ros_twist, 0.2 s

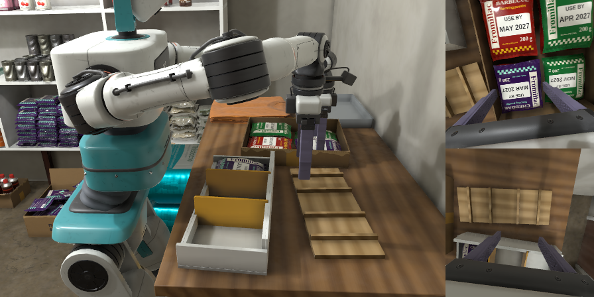R 469 -120 168, 0 0 -100, -12 -99 0, 102. L 593 261 61, 0 0 -100, 14 99 0, 126. Base. Camera 307 -918 560, -2 91 -40, 100 1 -3

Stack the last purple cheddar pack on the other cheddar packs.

right_twist: {linear: {x: 0.000, y: 0.000, z: 0.000}, angular: {x: 0.00, y: 0.00, z: 0.00}}
right_gripper: {position: 0.102}
left_twist: {linear: {x: -0.001, y: 0.004, z: -0.074}, angular: {x: 0.00, y: 0.00, z: 0.00}}
left_gripper: {position: 0.126}
cmd_vel: {linear: {x: 0.000, y: 0.000}, angular: {z: 0.00}}
